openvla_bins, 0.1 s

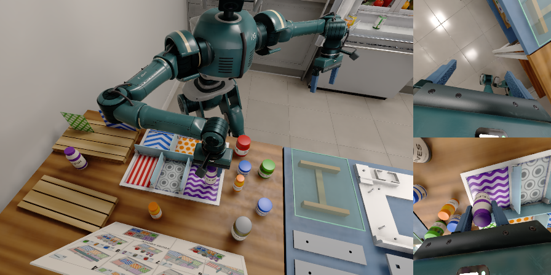R 16 115 688, -3 62 78, -98 -17 10, 41. L 493 -222 868, 12 79 59, -86 39 -34, 110. Base. Camera 710, 3 -62 -78

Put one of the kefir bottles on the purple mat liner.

129 131 133 128 128 128 67 128 128 128 128 128 128 255 128 128 128
